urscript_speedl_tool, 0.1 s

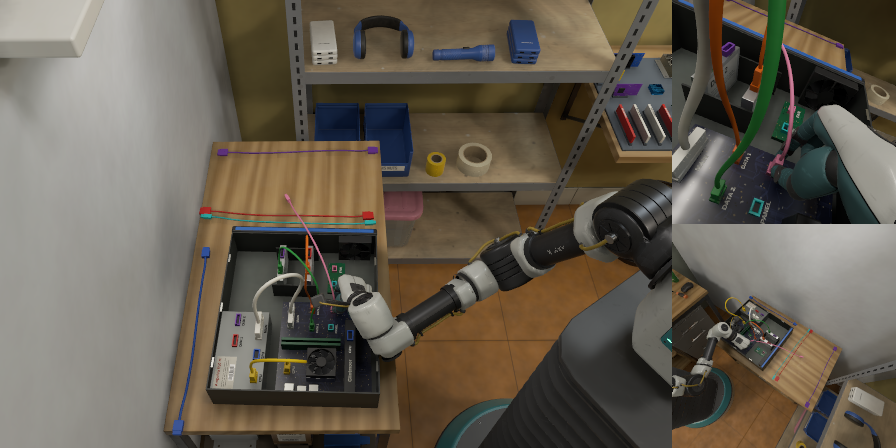R -3 1171 628, -31 95 5, 6 -3 100, 0, tips 15 38 123, 16 58 126, 7 45 63, -10 43 56, -22 42 51. Base. Camera 1215, 0 81 59, 100 0 0

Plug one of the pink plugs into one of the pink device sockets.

speedl(in_tool([-0.007, 0.000, 0.017, 0.00, 0.00, 0.00]), a=5)
rq_move(255)
set_thumb([0.009, 0.002, 0.006])
set_index([0.000, 0.000, 0.000])
set_middle([0.000, 0.000, 0.000])
set_ring([0.000, 0.000, 0.000])
set_little([0.000, 0.000, 0.000])
set_base([0.000, 0.000, 0.00])
